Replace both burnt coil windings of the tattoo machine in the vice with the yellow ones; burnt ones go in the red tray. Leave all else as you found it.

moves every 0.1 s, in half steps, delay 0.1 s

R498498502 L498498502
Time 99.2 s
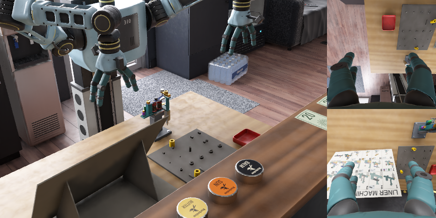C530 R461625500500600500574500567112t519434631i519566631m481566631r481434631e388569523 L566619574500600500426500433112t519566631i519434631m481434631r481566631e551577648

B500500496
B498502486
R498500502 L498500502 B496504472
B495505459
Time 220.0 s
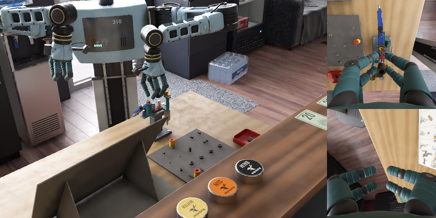C530 R412629531481598492540500408019t519483609i519517609m481517609r481483609e351584562 L489656562500600500432500574013t519515631i519486631m481483631r481517631e557597597

L525448490r500497500
L514474497m500503500
Lr500497500
Lm500504499
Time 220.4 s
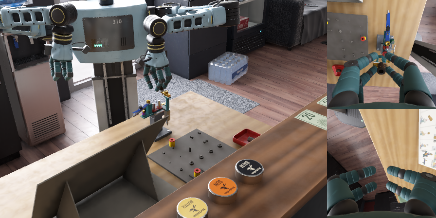C530 R412629531481598492540500408019t519483609i519517609m481517609r481483609e351584562 L492650561500600498428501570014t519515631i519485631m481483632r481517632e558596600

hold
Lm500504498r500496499
L502496502m500504498
L504490500498498500500m500504498
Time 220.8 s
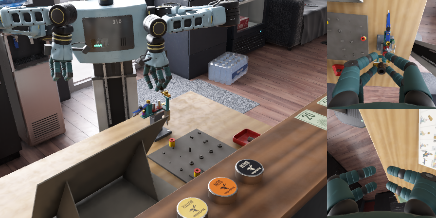C530 R412629531481598492540500408019t519483609i519517609m481517609r481483609e351584562 L492649561500600498428501570014t519515631i519485631m481484632r481517632e558596600

L529486493494484499500r500495498
L572488482488460499500m500504498
L613498476480436500500
L639512474476422500500m500505499r500495498
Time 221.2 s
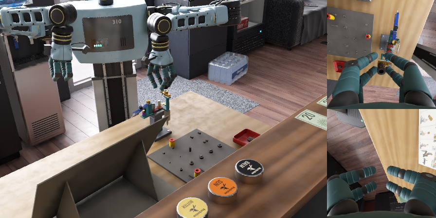C530 R412629531481598492540500408019t519483609i519517609m481517609r481483609e351584562 L498648559500600494420504561014t519515631i519485631m481483631r481516632e560596603

L649528475474416500500m500505499
L649542477474414500500m500506499r500495498
L644554479474412498500m500506498
L642560480474412498500
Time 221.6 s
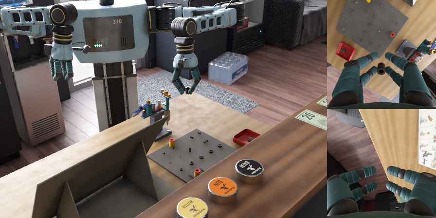C530 R412629531481598492540500408019t519483609i519517609m481517609r481483609e351584562 L524654553506598481401508512014t519515631i519485631m481484632r481516631e568604624

L642560482474412498500m500506498r500494498
L644562485472412498500m500506498
L644564487472410498500
L642566486472410498500
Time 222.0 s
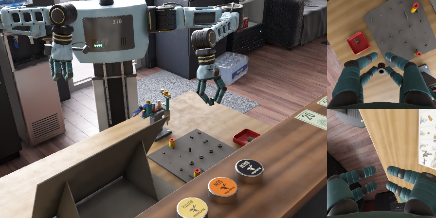C530 R412629531481598492540500408019t519483609i519517609m481517609r481483609e351585562 L547664550518595473407507463014t519515631i519485631m481484631r481516631e569609635

L634572488474420498500m500507498
L622580487480438498500r500493498
L601584489486460497500
L577576493492478497500
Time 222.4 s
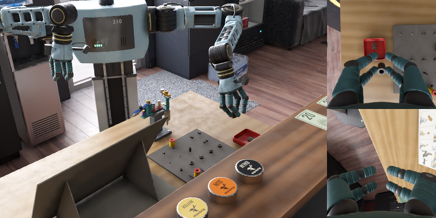C530 R412629531481598492540500408019t519483609i519517609m481517609r481483609e351585562 L568676547528591471428501431014t519515631i519485631m481484631r481516631e569610637

L551558496
hold
hold
Lm500507497r500492497
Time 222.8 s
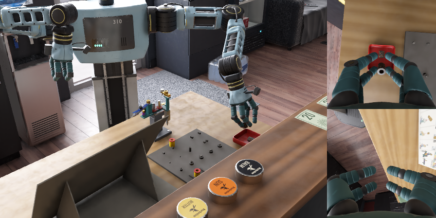C530 R412629531481598492540500408019t519483609i519517609m481517609r481483609e351584562 L575683547530591471431500428014t519515631i519485631m481484631r481516631e569611635

L498500502
hold
Lm500508497
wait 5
L496498500m500509498r500492498
Lr500491498
Lr500491498
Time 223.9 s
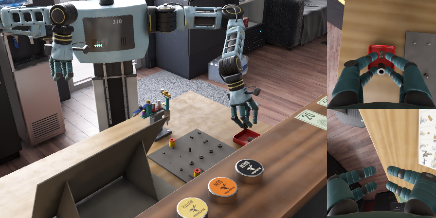C530 R412629531481598492540500408019t519483609i519517609m481517609r481483609e351584562 L574684547531591471431500428014t519515631i519485631m481484631r481516631e569611635

Lm500509497r500491497
hold
Lr500491496
L498504504500502500500
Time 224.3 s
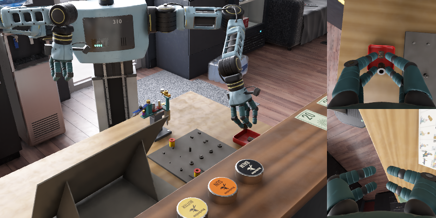C530 R412629531481598492540500408019t519483609i519517609m481517609r481483609e351584562 L574684546531591471431500428014t519515631i519485631m481484632r481516632e569611635

L497516506500506500500
L497532506500508500500
L497542506500508500500m500510496
L495546506
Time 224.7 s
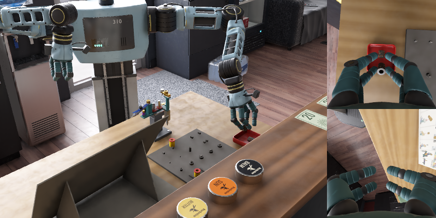C530 R412629531481598492540500408019t519483609i519517609m481517609r481483609e351584562 L574687547530591470429500430014t519515631i519485631m481484632r481516631e569611635

L496544504
L498534504t500507500i500494500m500503497r500497497
L498522504m500501497r500498497
L498508502m500500497r500499497
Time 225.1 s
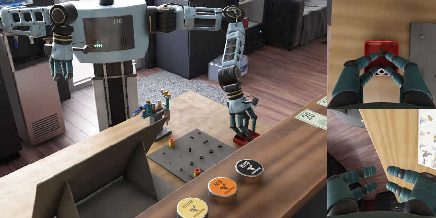C530 R412629531481598492540500408019t519483609i519517609m481517609r481483609e351584562 L574694547529591470428500431022t519520631i519481631m481484630r481517630e569612633

Lm500500498r500500498
Lm500500499
Lm500499500r500501500
Lm500498501r500502501
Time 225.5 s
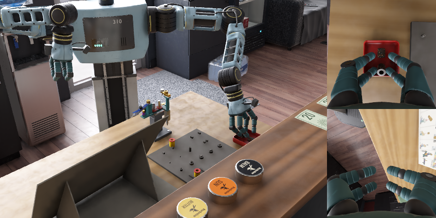C530 R412629531481598492540500408019t519483609i519517609m481517609r481483609e351584562 L574695547529591470428500431027t519522631i519479631m481483629r481518629e569613633

Lm500497501r500502502
Lm500497502r500503502
Lm500497502r500503502
Lm500498501r500502501
hold
L498496502
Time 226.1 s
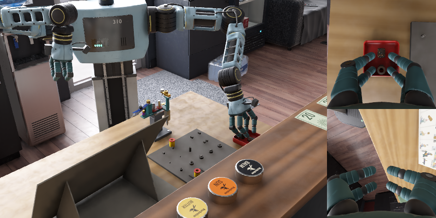C530 R412629531481598492540500408019t519483609i519517609m481517609r481483609e351584562 L574695547529591470428500431027t519522631i519479631m481479631r481521631e569613633

L494482503
L488462503
L478440504
L466426503
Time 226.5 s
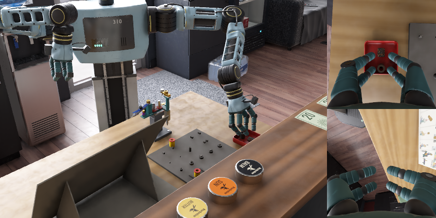C530 R412629531481598492540500408019t519483609i519517609m481517609r481483609e351584562 L573690548529591470428500431027t519522631i519479631m481479631r481521631e569612635

L440420499504508502500
L410424492510516505500
L381444481517524510500
L364466472523532512500
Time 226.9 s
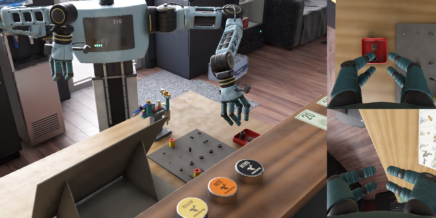C530 R412629531481598492540500408019t519483609i519517609m481517609r481483609e351584562 L563679547526592471425501434027t519522631i519479631m481479631r481521631e569611636

L354484467527536514500e491492395
L351492465529540515500
L349494465531540515500
L348496467529540517500
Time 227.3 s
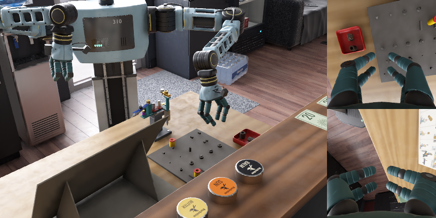C530 R412629531481598492540500408019t519483609i519517609m481517609r481483609e351584562 L538677541514597482412504453027t519522631i519479631m481479631r481521631e567610617

L346498466529540517500
L350504469527538516500
L368528472523534514500e437506390
L389552478517526512500e441518413
